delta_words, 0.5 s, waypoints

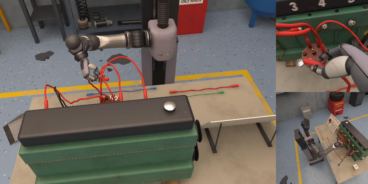R -200 775 842, 78 63 0, -28 34 -90, 0, tips 20 32 105, 19 54 107, 4 29 63, -8 31 86. Base. Camera 1102, -3 72 69, 100 4 0

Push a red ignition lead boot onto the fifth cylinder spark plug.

R right 1 tipaway 0t500510497i499491498m500500501r500499499 B502488500
